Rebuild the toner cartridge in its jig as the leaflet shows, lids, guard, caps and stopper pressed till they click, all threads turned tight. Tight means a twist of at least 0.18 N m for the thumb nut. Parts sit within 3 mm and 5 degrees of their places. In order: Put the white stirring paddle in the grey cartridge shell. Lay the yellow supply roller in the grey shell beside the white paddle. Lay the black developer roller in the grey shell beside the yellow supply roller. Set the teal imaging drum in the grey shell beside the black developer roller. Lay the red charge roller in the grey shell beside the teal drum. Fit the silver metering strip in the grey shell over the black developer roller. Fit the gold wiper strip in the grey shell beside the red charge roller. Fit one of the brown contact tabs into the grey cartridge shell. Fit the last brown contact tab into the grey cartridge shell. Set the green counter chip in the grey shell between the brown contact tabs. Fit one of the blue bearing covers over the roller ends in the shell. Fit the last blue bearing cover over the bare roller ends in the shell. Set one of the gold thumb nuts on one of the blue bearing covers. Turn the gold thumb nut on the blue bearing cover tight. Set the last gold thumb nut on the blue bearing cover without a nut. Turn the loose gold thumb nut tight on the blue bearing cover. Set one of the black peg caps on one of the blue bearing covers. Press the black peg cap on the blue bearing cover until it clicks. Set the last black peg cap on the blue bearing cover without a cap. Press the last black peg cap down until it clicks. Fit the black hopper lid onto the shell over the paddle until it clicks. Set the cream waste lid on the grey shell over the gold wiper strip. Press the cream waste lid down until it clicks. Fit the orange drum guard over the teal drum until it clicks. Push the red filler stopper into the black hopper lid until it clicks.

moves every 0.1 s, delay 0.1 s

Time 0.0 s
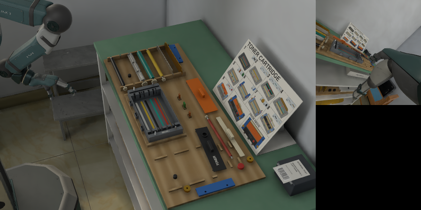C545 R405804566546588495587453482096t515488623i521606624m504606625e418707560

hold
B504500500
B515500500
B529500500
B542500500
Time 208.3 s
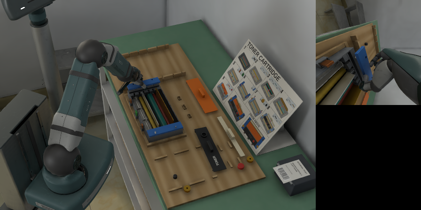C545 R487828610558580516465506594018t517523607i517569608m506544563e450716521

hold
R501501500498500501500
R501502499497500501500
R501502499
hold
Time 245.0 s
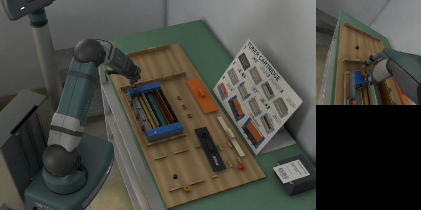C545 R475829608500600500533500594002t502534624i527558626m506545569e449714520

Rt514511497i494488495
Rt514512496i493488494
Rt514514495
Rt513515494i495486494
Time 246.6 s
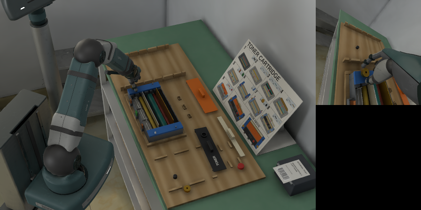C545 R475829608500600500533500594005t499532624i531560625m506545569e449714520

Rt514510499i493488496
hold
Rt513510498i494489496
Rt514511497i494488495
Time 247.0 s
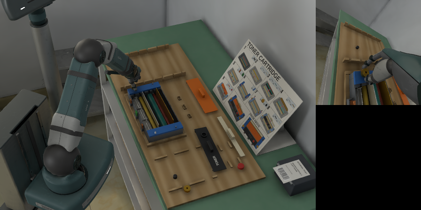C545 R475829608500600500533500594003t503534625i527559625m506545569e449714520

Rt514512496i494488494
Rt514513495i494487494
Rt513514495i494486494
Rt512516495
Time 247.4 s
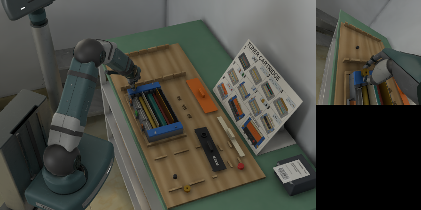C545 R475829608500600500533500594008t508530624i521562625m506545569e449714520

Rt511517495i498485495
Rt504499500i497501500
Rt503497499i498504500
Rt501495500i499505500
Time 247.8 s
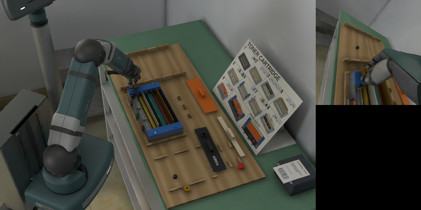C545 R475829608500600500533500594012t514528624i516565626m506545569e449714520

Rt498496500i502503500
Rt492499500i508501500
Rt486504500i513496500
Rt485507500i513493500
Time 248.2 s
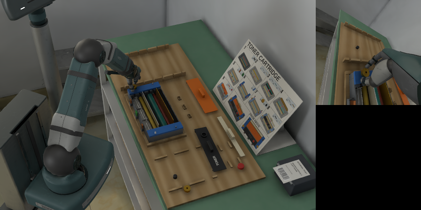C545 R475829608500600500533500594018t512524624i519569626m506545569e449714520

Rt491508500i507492500
Rt501511499i499490498
Rt510515498i493485496
Rt513516498i492484495
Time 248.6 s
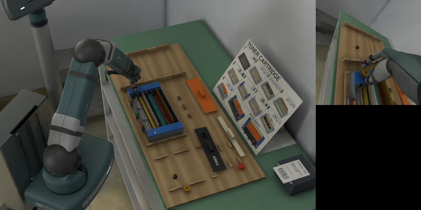C545 R475829608500600500533500594004t499533624i530560625m506545569e449714520

Rt514509499i494489496
hold
Rt514510498i494489495
Rt514511496i494488494
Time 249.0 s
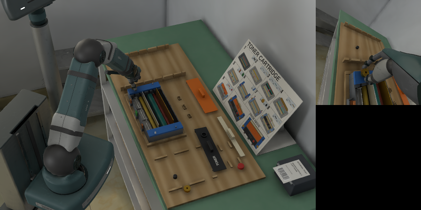C545 R475829608500600500533500594003t503533625i527559626m506545569e449714520

Ri493488494
Rt514514495
Rt513515495i495486495
Rt512516495i497485495
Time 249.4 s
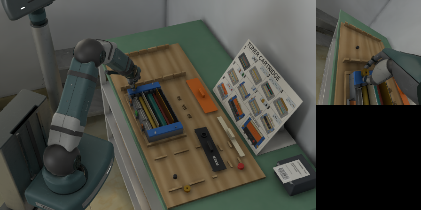C545 R475829608500600500533500594009t509530624i520563625m506545569e449714520

hold
Rt503498500i498502500
Rt501495500i499505500
Rt499495500i500505500
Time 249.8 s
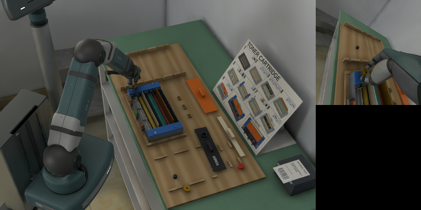C545 R475829608500600500533500594012t515527625i516565626m506545569e449714520

Rt494497500i505502500
Rt488502500i511498500
Rt485506500i514494500
Rt489508499i511492499
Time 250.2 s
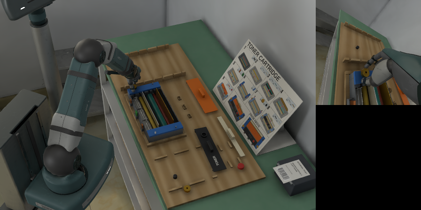C545 R475829608500600500533500594016t506525625i524567626m506545569e449714520

Rt498510499i503491499
Rt507513499i495487497
Rt512515498i492484495
Rt513510499i493488496
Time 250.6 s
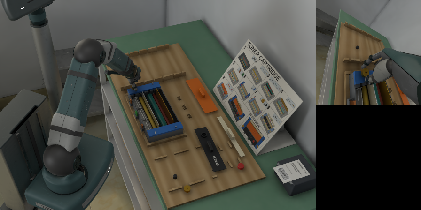C545 R475829608500600500533500594002t501534624i529558625m506545569e449714520

Rt513510499
Rt513510498i493489495
Rt513511497i493488495
Rt514512496i493488494
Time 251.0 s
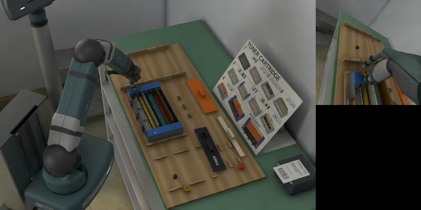C545 R475829608500600500533500594003t503533625i527559626m506545569e449714520

Rt514513495i494487494
Rt514515495i495486494
Ri496485495
R500500499t511517495
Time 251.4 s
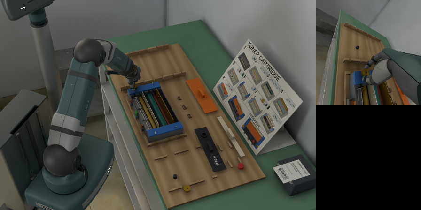C545 R475829608500600500533500594009t510529624i520563626m506545569e449714520

Rt504499500i496501500
Rt502496499i498504499
Rt501495499i499505499
Rt497496500i503503500
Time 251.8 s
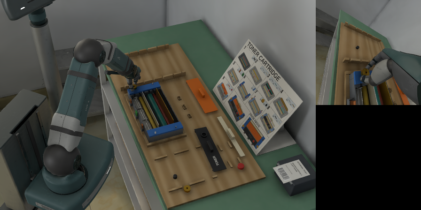C545 R475829608500600500533500594014t515527624i515567625m506545569e449714520

Rt490500500i509500500
Rt485504500i513495500
Rt486508500i513493500
Rt493509500i506492500
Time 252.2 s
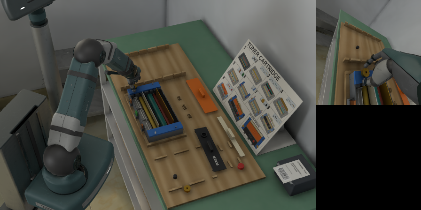C545 R475829608500600500533500594014t503526624i527566625m506545569e449714520

Rt504512499i498489498
R500500500t511515498i492485496
Rt512514498i492485495
Rt513509499i494488496
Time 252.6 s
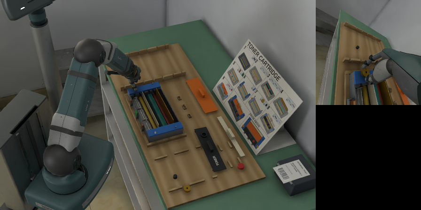C545 R475829608500600500533500594001t501535624i528558625m506545569e449714520

Rt513509498i494489495
Rt514510497
Rt514511497i494488495
Rt514513496i494487495
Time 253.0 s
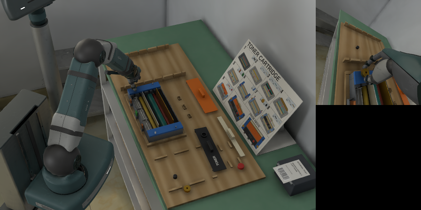C545 R475829608500600500533500594005t504533624i526560625m506545569e449714520

Rt514514495i494487494
hold
Rt511517494i497485494
Rt509517495i499484495
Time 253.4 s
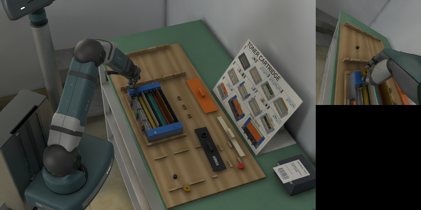C545 R475829608500600500533500594010t511529624i519563625m506545569e449714520

Rt503497500i498503500
Rt501494500i499505500
Rt498495500i501504500
Rt493498500i507502500
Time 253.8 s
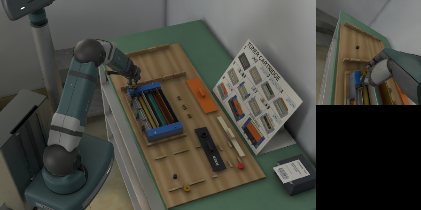C545 R475829608500600500533500594016t515525624i515567625m506545569e449714520

Rt487503500i512497500
Rt485507500i514494500
Rt490508500i509492500
Rt499510500i501490499
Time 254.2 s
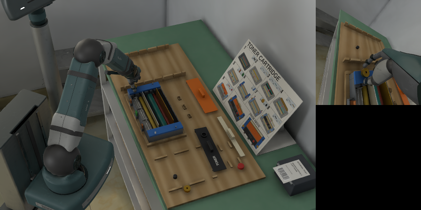C545 R475829608500600500533500594011t500528625i529564626m506545569e449714520

Rt509514498i494486496
Rt513516497i492484495
Rt514510499i494488496
Rt513509499i493489496
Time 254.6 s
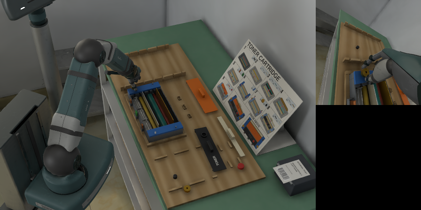C545 R475829608500600500533500594001t502535624i529558625m506545569e449714520

Rt513510498i493489495
Rt513511497
Rt514513495i494487494
Rt514514495i494487494
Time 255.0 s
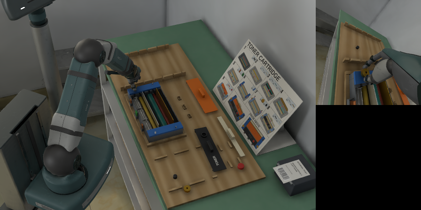C545 R475829608500600500533500594006t505532625i525561626m506545569e449714520

Rt514515495
Ri497485495
Rt510517494i498484495
Rt503498500i497502500
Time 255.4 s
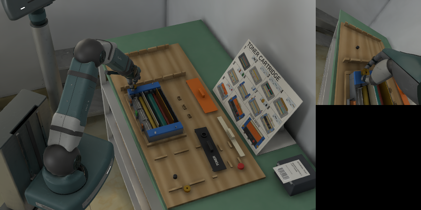C545 R475829608500600500533500594010t513529625i518564626m506545569e449714520

Rt501495500i499504500
Rt499495500i500504500
Rt495497500i504502500
Rt489501500i510499500
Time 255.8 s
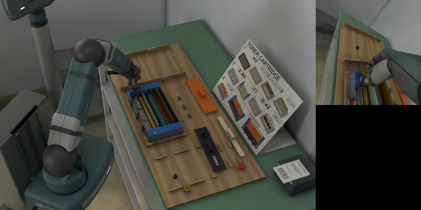C545 R475829608500600500533500594017t515525624i516568626m506545569e449714520

Rt485505500i514495500
Rt487508499i512493499
Rt496509499i505492499
Rt505513499i496488497
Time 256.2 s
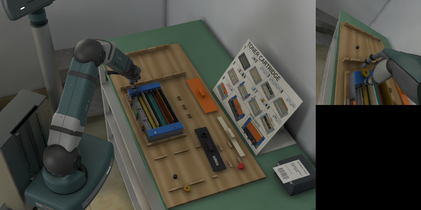C545 R475829608500600500533500594009t499530624i531563625m506545569e449714520

Rt512515498i492484495
Rt514510499i493488496
hold
Rt513510498i493488496
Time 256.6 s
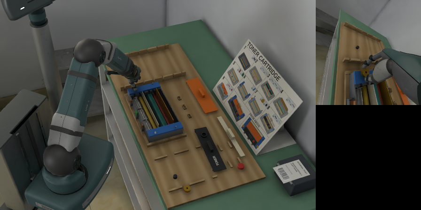C545 R475829608500600500533500594002t503534624i528559625m506545569e449714520

Rt513511497i493488495
Rt513512496
Rt514513495i494487494
Rt514515495i495486494
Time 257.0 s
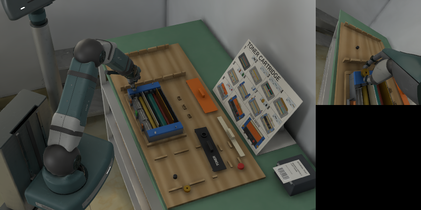C545 R475829608500600500533500594006t505531624i524561626m506545569e449714520

Ri496485494
Rt510517495i497484495
Rt503499500i496501500
Rt502497500i498503500
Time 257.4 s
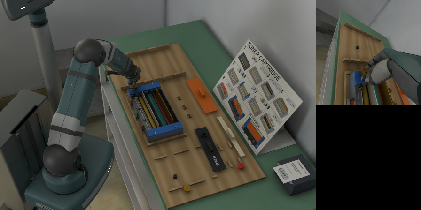C545 R475829608500600500533500594010t514529625i516564626m506545569e449714520

Rt501495500i500505500
Rt498496499i503503499
Rt492499500i508501500
Rt486504500i513496500
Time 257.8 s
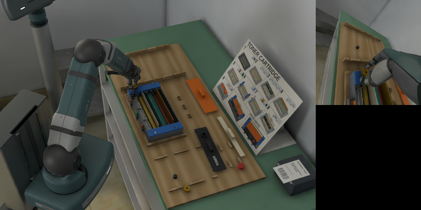C545 R475829608500600500533500594017t514524624i517568625m506545569e449714520

Rt485507500i513493500
Rt492508500i508492500
Rt502511499i500490498
Rt510515498i493486496
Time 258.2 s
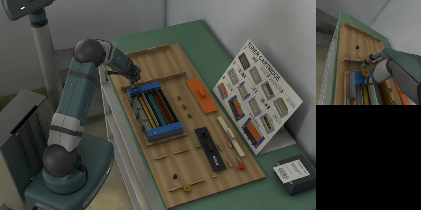C545 R475829608500600500533500594009t499530624i531562626m506545569e449714520

Rt512515498i492484495
Rt513509499i493488496
Rt513510498
Rt513510497i493489495
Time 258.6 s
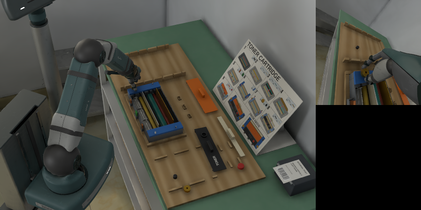C545 R475829608500600500533500594003t503534625i528558626m506545569e449714520

Rt513512496
Rt514513496i494487494
Rt513514495i494487494
Rt513515495
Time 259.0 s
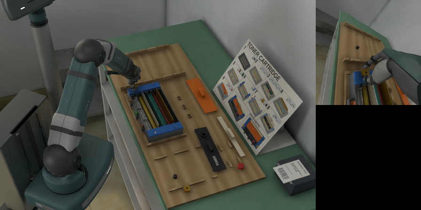C545 R475829608500600500533500594007t506531624i524561626m506545569e449714520

Ri496485494
Rt510517495i499484495
Rt503498500i498502500
Rt501495500i499505500
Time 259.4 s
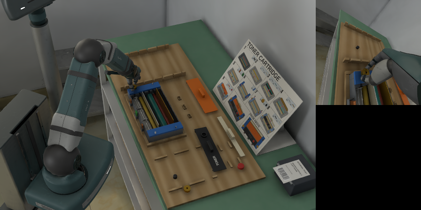C545 R475829608500600500533500594010t514529624i516564625m506545569e449714520

Rt499495500i500505500
Rt494497500i505502500
Rt488502500i511498500
Rt485506500i514494500
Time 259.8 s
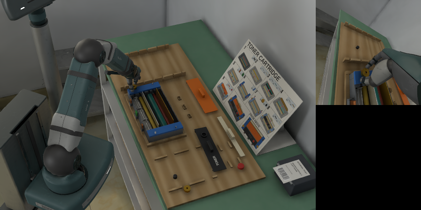C545 R475829608500600500533500594018t512524624i519569626m506545569e449714520

R500500500t489508500i511492500
Rt497510499i503491499
Rt507513499i495487497
Rt512516498i492484495
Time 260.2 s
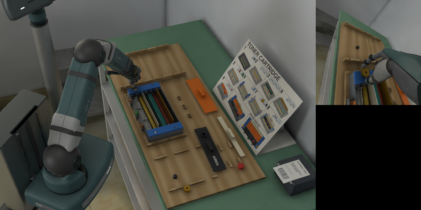C545 R475829608500600500533500594003t500533624i530559625m506545569e449714520

Rt514510499i493488496
hold
Rt514510498i494489495
Rt514511497i494488495
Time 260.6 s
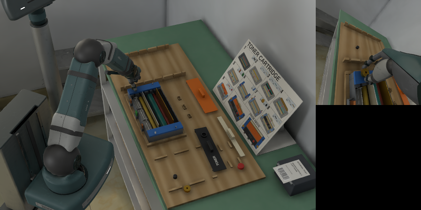C545 R475829608500600500533500594003t503533625i527559626m506545569e449714520

Rt514512496i494488494
Rt514513495i494487494
Rt513515495i494486494
Rt512516495
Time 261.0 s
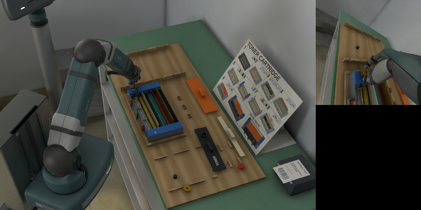C545 R475829608500600500533500594008t507530624i523562626m506545569e449714520

Ri497484495
Rt503499499i497501500
Rt502496499i499504500
Rt500495500i500505500
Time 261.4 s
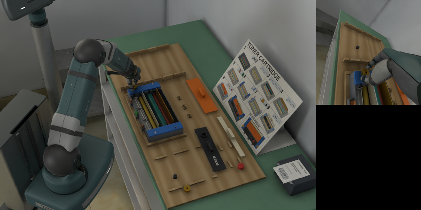C545 R475829608500600500533500594011t514528625i515565626m506545569e449714520

Rt496497500i503503500
Rt491500500i509500500
Rt486505500i513495500
Rt486507500i513493500
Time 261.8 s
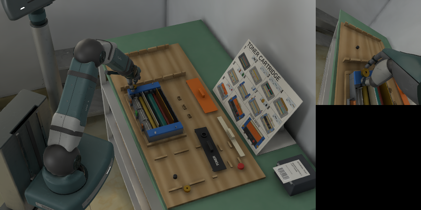C545 R475829608500600500533500594017t508525624i522568626m506545569e449714520

Rt493509500i506492499
Rt503512499i498489498
Rt511515498i492485496
Rt512515497i492485495
